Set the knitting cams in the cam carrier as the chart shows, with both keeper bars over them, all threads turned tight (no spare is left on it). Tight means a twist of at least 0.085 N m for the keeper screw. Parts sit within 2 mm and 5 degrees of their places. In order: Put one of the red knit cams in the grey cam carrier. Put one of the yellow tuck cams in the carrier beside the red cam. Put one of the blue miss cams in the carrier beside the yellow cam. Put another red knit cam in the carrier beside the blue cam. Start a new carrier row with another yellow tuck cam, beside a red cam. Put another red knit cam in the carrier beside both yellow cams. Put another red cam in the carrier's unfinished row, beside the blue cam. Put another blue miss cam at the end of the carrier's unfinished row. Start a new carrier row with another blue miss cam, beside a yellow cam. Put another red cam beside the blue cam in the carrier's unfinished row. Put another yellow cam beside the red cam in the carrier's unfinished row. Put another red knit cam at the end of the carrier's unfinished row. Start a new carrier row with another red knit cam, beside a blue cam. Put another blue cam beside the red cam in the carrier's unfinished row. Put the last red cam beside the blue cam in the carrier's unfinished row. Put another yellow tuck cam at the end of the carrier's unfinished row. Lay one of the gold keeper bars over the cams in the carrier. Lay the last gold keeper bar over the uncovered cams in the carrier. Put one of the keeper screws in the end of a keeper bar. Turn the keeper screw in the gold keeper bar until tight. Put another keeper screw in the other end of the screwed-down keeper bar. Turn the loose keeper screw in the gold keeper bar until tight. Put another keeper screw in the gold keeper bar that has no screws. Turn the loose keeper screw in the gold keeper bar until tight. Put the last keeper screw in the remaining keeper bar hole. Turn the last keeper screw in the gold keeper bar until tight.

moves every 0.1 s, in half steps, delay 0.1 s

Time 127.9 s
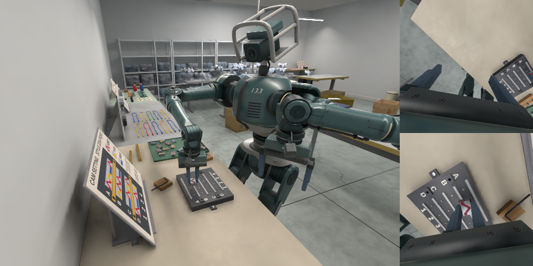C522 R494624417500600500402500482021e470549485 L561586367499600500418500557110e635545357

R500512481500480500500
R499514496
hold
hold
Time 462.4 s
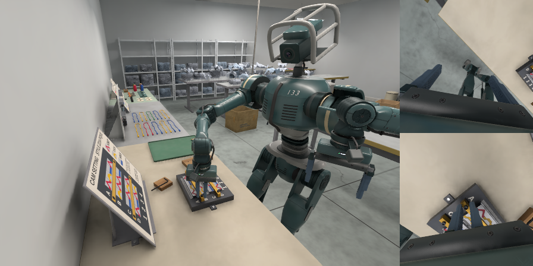C522 R503630404499600501400499509016e510570478 L593586360499600500420500560110e666546347

hold
hold
hold
hold
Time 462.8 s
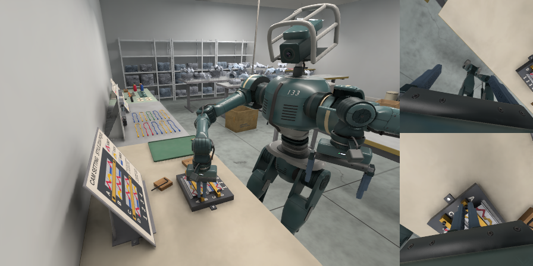C522 R503630404499600501400499509009e510570478 L593586360499600500420499560110e666546347

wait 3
R497502501
hold
hold
R497502501500520500500
R497504501500558500500
R497504501500584500500
R497506501502592501500
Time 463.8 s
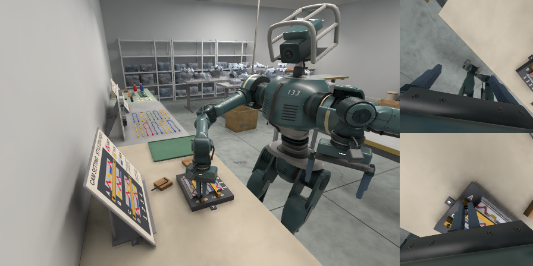C522 R503630404499600501410499543009e510571478 L594586360499600500420499560110e666546347

R496506501502594501500
R496506501500596500500
R496506501499596502500
R497506503502594501500
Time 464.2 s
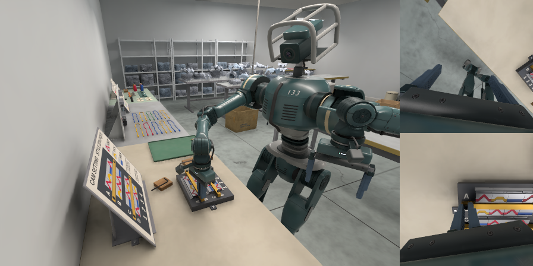C522 R503630404500600501451499587009e511572478 L593586360499600500420499560110e666546347

R499506504502594501500
R499506504502594501500
R499506502500596500500
R497506501500596500500
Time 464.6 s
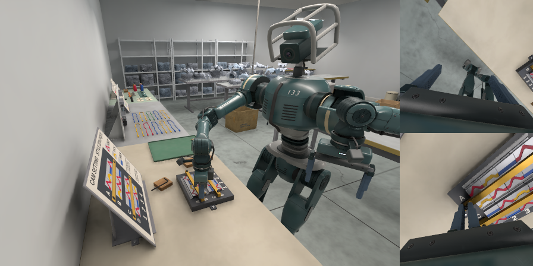C522 R503630404499600501518499598009e511574478 L593586360499600500420499560110e666546347

R497506501500574500500
R499506502500536500500
hold
hold
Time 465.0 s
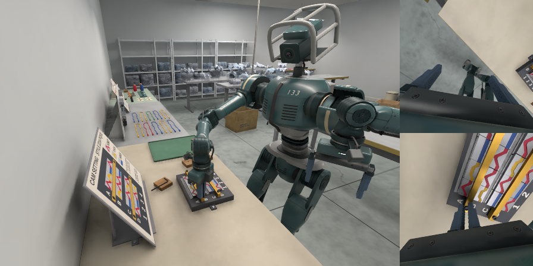C522 R502630404499600501556500583009e512576478 L593586360499600500420499560110e666546347

R500498500500500500513
R500494500
R500488500500502500500
R500476500
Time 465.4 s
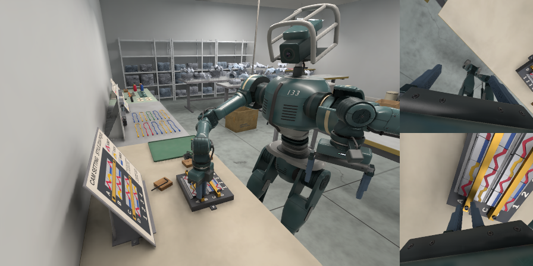C522 R502629404499600501556500583022e512576478 L593586360499600500420500560110e666546347

R503448503500496500500
R509420511500488500500
R522406535500466500500
R535410558500444500508e462458551
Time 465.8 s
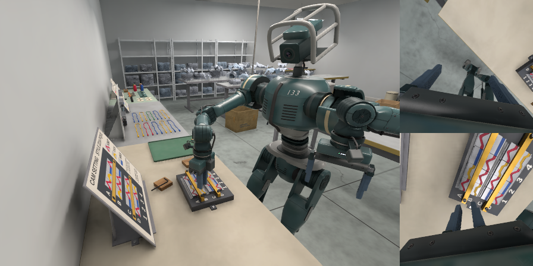C522 R504616406499600501551500586022e509571479 L593586359499600500420499560110e666546347

R546438570500432500500e458444564
R548468571502432501500e467456561
R535488554503450499500
R520498530503470499500
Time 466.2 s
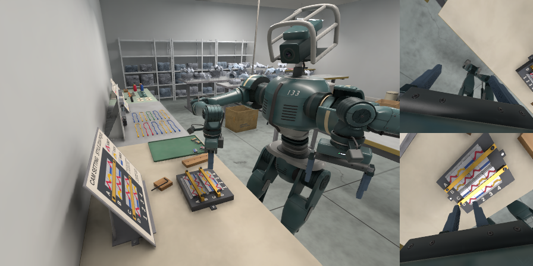C522 R513604421498600500506500600030e501562492 L593586360499600500420499560110e666546347

R509502511
R503502503501496498500
hold
hold
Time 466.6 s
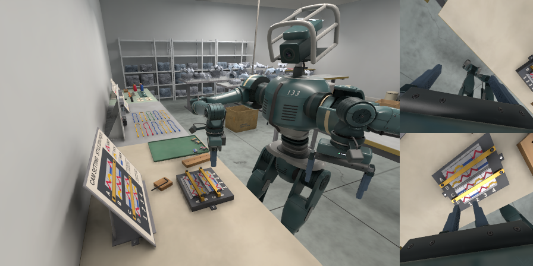C522 R515604423499600501497499600030e500562495 L593586360499600500420499560110e666546347

hold
hold
hold
hold
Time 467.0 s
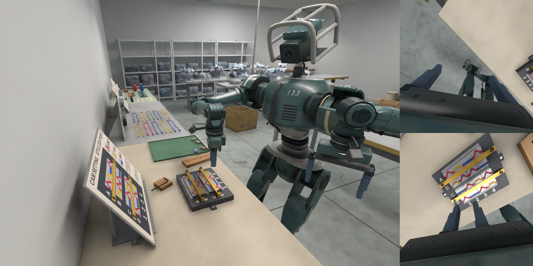C522 R515604423499600501497499600030e500562495 L593586360499600500420500560110e666546347

hold
hold
hold
hold
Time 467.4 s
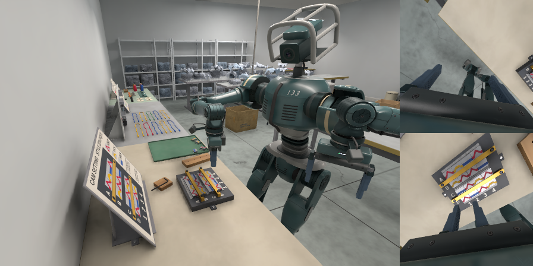C522 R515604423499600501497499600030e500562495 L593586360499600500420500560110e666546347

done
